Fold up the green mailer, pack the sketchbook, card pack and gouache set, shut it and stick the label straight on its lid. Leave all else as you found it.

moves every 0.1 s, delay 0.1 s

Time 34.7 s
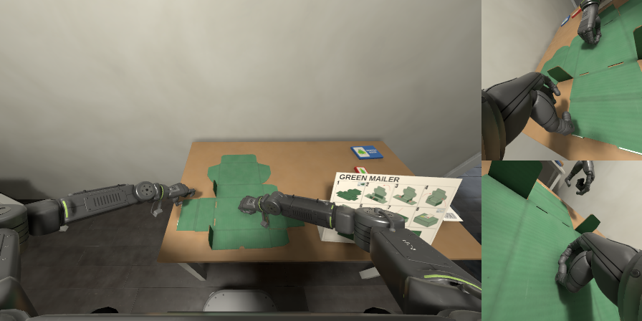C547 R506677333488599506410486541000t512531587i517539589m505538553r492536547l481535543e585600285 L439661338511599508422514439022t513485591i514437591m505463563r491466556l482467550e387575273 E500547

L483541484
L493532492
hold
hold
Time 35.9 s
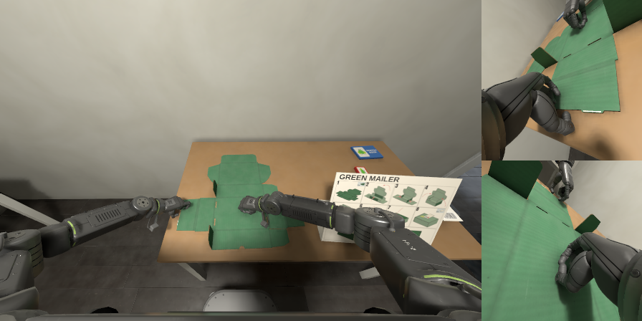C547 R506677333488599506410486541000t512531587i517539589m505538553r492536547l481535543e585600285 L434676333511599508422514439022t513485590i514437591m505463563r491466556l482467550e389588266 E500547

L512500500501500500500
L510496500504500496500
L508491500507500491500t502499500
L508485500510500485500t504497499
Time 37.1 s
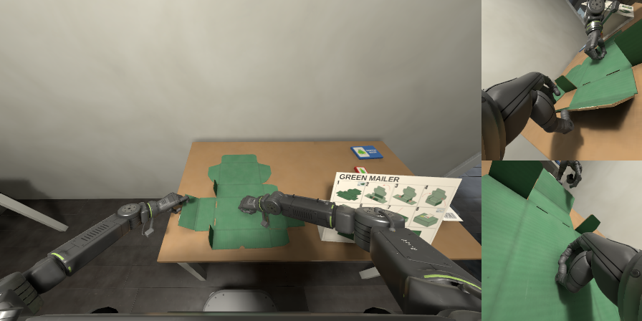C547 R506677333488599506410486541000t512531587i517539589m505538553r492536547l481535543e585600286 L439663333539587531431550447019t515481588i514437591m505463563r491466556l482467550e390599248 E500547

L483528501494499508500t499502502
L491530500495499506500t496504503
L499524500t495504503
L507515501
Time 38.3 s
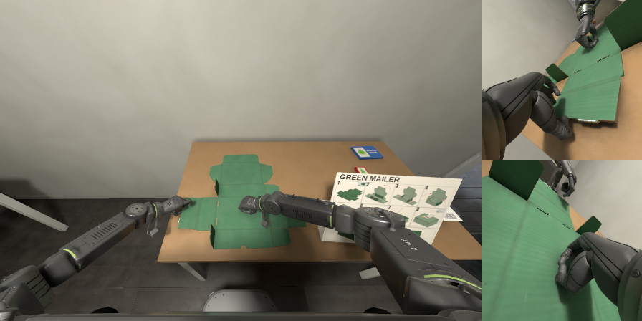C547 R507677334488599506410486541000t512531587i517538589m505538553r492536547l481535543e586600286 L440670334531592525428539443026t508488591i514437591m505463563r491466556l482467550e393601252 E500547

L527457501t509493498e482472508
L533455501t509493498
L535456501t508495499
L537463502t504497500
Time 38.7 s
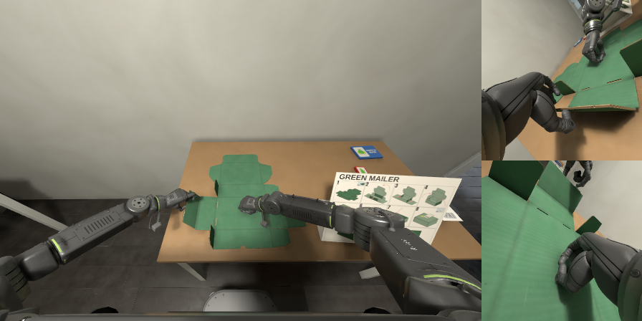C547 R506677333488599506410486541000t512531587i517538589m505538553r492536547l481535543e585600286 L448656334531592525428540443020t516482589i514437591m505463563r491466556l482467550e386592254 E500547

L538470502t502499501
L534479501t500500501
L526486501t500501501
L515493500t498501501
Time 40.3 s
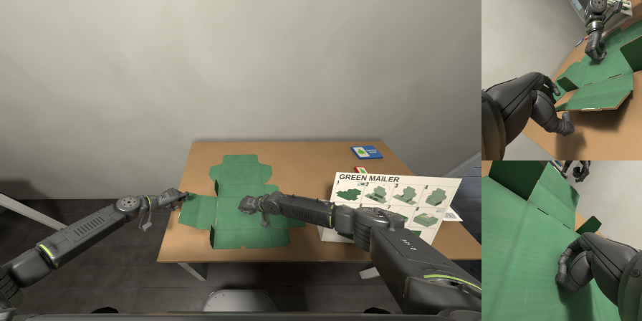C547 R506677333488599506410486541000t512531587i517538589m505538553r492536547l481535543e585600286 L439656333532591525428541444022t513485591i514437591m505463563r491466556l482467550e385592250 E500547

L498491500
L503483501
L510470501e489477505
L513465501e488473506
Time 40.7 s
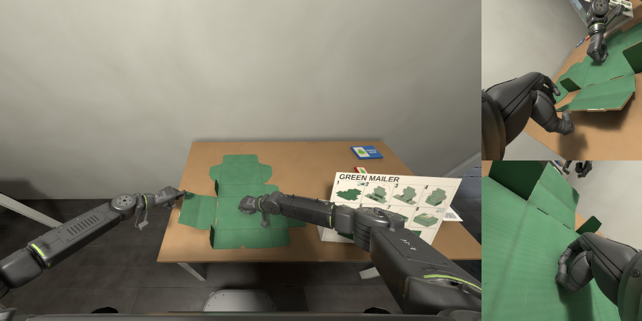C547 R506677333488599506410486541000t512531587i517538589m505538553r492536547l481535543e585600286 L438652333532592525428540443022t514484590i514437591m505463563r491466556l482467550e384590250 E500547

L511473501
hold
hold
hold
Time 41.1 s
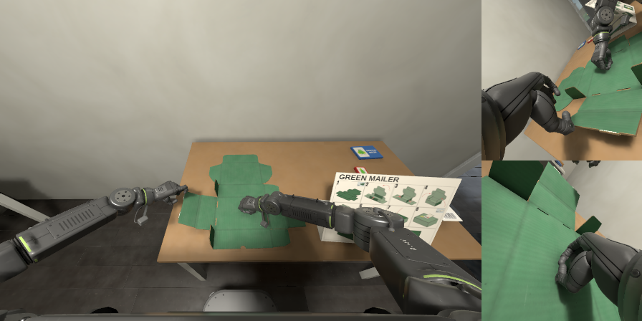C547 R506677333488599506410486541000t512531587i517538589m505538553r492536547l481535543e585601286 L441644334532592525428540443022t514484590i514437591m505463563r491466556l482467550e380583251 E500547

hold
hold
hold
L500501501
hold
hold
L501500501
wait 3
R503493498499507500500t505515494i503488490
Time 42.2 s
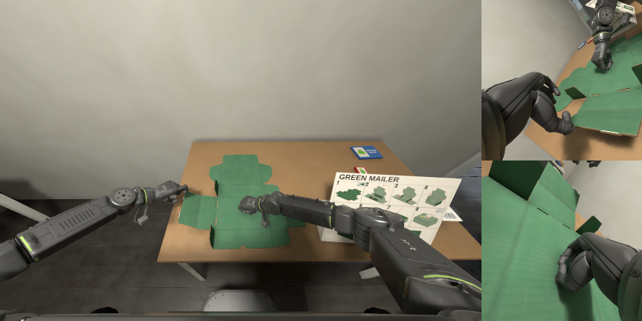C547 R506677333488599506410486541000t512531587i517538589m505538553r492536547l481535543e585601286 L441644334532592525428540443022t514484590i514437591m505463563r491466556l482467550e381583251 E500547

R506478500499514500500t503506499i500499497m500500502r500500502l501498502
R511469504500519500500t502492503i498516502m500499506r500498507l501498505
R516468509501519500500t502485503i498522502m500499507r500499505
R524477514501519500500i496521503m500500505r500499503
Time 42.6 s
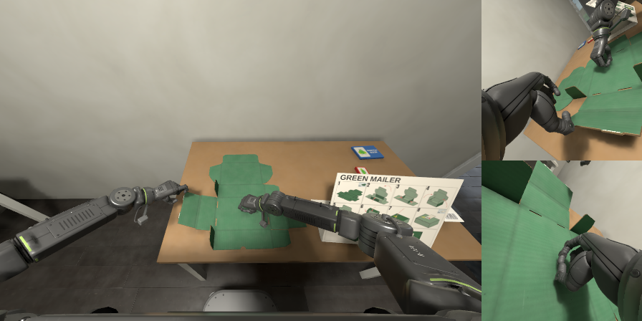C547 R507672332489599506415487552000t513533588i519541589m505538555r492535549l482534545e589602280 L442644333532592524428540443022t514484590i514437591m505463563r491466556l482467550e381582250 E500547

R531485520501519500500t500489502i497513501m500500504r500500502
R539493525501520500500t500495500i498505500l500500501
R544497528500522500500m500499502l500500501
R547499529500522500500r500500502l500500501
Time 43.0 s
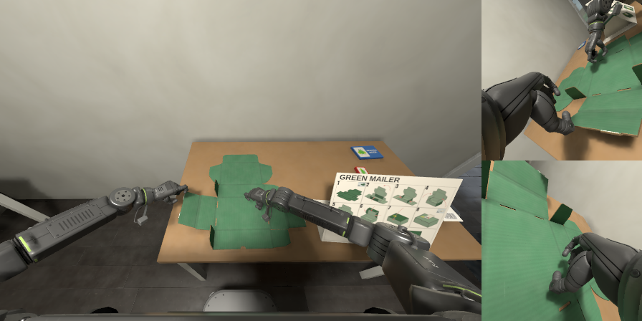C547 R517666339491599509429487569021t514516591i515563592m505537561r492534553l482533548e593604275 L441644333532592525428540443022t514484590i514437591m505463563r491466556l482467550e381583250 E500547

R547499530500522500500l500500501
R548499529500522499500l500500501
R547499529500522499500l500500501
R547500529500522499500
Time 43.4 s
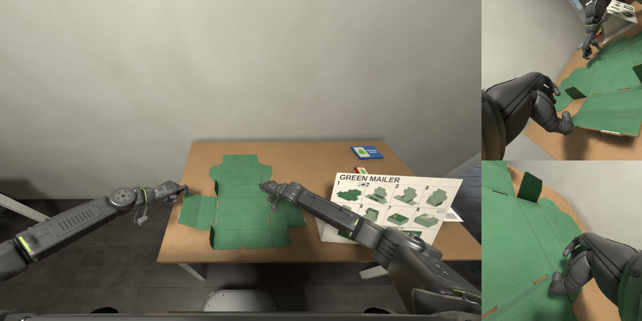C547 R532666350493599510449488585022t514516591i514563592m505536562r492534555l482533549e596604272 L441644333532592525428540443022t514484590i514437591m505463563r491466556l482467550e380583250 E500547

R546501527500522499500
R538505522500519499500
R530510516501516499500
R520519510
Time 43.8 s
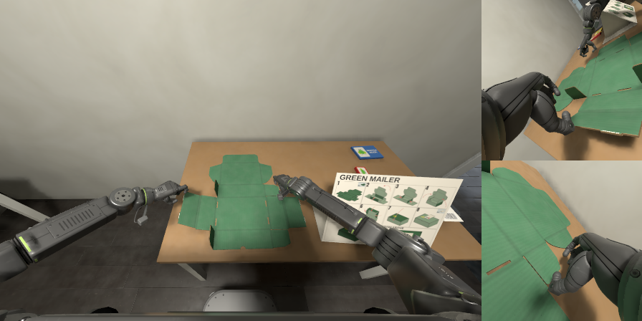C547 R548666359496599511472489595022t514516591i514563592m505536562r492534555l482533550e596604272 L441644333532592525428540443022t514484590i514437591m505463563r491466556l482467550e380583250 E500547

R513526505501505500500
R506522501
hold
hold
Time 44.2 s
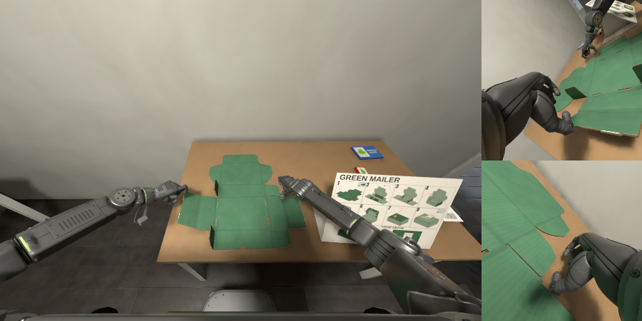C547 R553673362497599512480488597022t514516591i514563592m505536562r492534555l482533550e592607272 L441644333532592525428540443022t514484590i514437591m505463563r491466556l482467550e380583250 E500547

hold
hold
R499504498
R497507497e497501502
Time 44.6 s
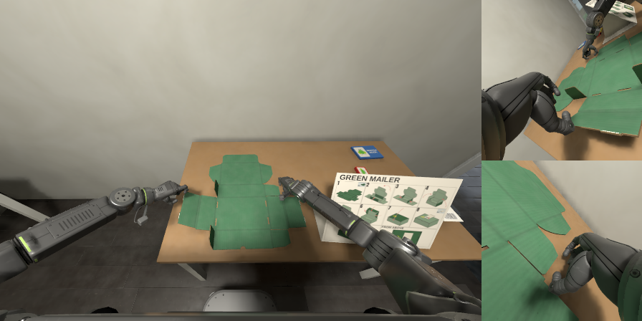C547 R553674362498599512481488597022t514516591i514563592m505536562r492534555l482533550e592607272 L441644333532592525428540443022t514484590i514437591m505463563r491466556l482467550e380583250 E500547

R490507492
R483503488
R477501484
R475500483t500499500
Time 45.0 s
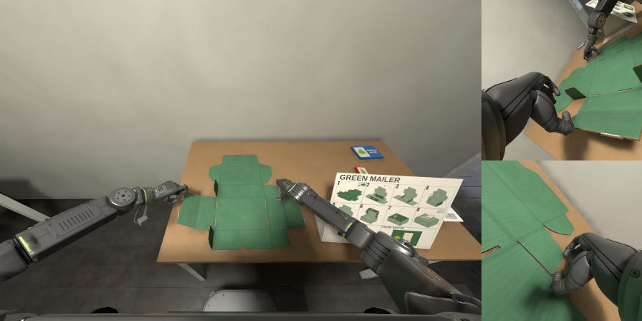C547 R550676359498599512480488597021t513516590i514563592m505536562r492534555l482533550e591608271 L441644333532592525428540443022t514484590i514437591m505463563r491466556l482467550e380582250 E500547

R474500482
R474500483
R474500483
R474500483t502500501
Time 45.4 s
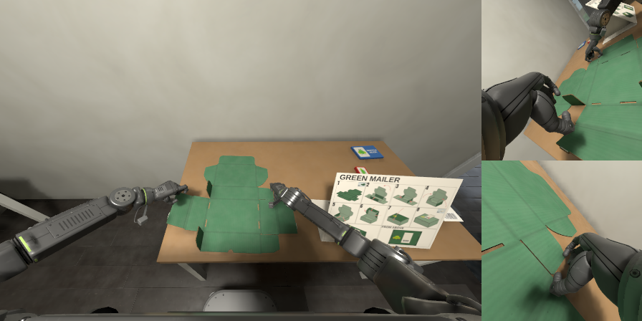C547 R541676354498599512480488597022t512515590i514563592m505536562r492534555l482533550e588612268 L441644333532592525428540443022t514484590i514437591m505463563r491466556l482467550e380583250 E500547

R475500482
R475500482
R475501482
R477500484
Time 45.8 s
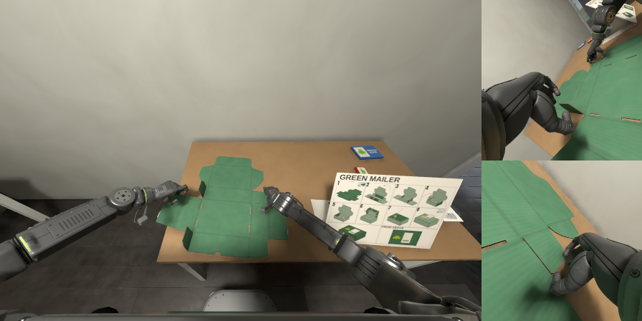C547 R532676348498599512480488597021t513516591i514563592m505536562r492534555l482533550e585615265 L441644333532592525428540443022t514484590i514437591m505463563r491466556l482467550e380583250 E500547

R487495491t501499500
R498488498500499500500
R504478501500493500500t501499500e517488508
R504472499500487500500t499500500e526481511
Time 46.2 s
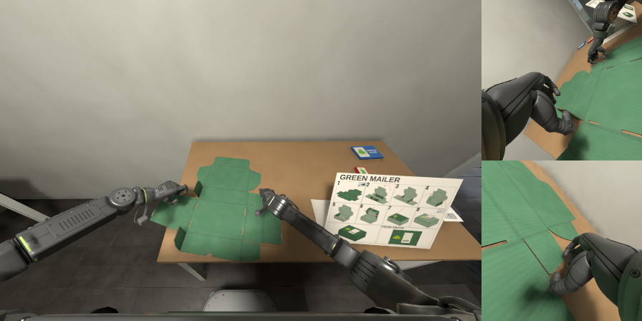C547 R528674346498599512480488597022t514515591i514563592m505536562r492534555l482533550e583617263 L441644333532592525428540443022t514484590i514437591m505463563r491466556l482467550e381583250 E500547

R502468494501482501500t499500500
R502469489501479501500
R504471484500479501500
R505472481500479500500
